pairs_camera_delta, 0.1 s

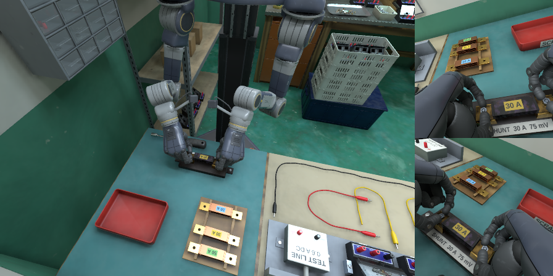R -58 65 725, 38 59 71, 0 77 -64, 0, tips 18 35 106, 20 57 108, 7 44 64, -10 41 57, -22 41 52. L 34 84 707, -36 59 72, 1 -77 64, 0, tips 18 -35 106, 20 -58 109, 7 -43 64, -10 -41 57, -22 -40 52. Base. Camera 633, 0 -64 -77

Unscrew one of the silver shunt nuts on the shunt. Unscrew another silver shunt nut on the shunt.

R: position x=-1 y=+0 z=+0 rotation rx=+0.1 ry=+15.7 rz=+19.5 grip=+4 thumb thumb_x=+0 thumb_y=-3 thumb_z=+0 index index_x=+0 index_y=+2 index_z=+0 middle middle_x=+0 middle_y=+0 middle_z=+1 ring ring_x=+0 ring_y=+0 ring_z=+1 little little_x=+0 little_y=+0 little_z=+1 | L: position x=+0 y=-1 z=+1 rotation rx=+0.1 ry=+15.4 rz=+19.1 grip=+3 thumb thumb_x=+0 thumb_y=+2 thumb_z=+0 index index_x=+0 index_y=-3 index_z=+0 middle middle_x=+0 middle_y=+0 middle_z=+0 ring ring_x=+0 ring_y=+0 ring_z=+0 little little_x=+1 little_y=+0 little_z=+0 | base forward=+0 left=+0 turn_left=+0.0
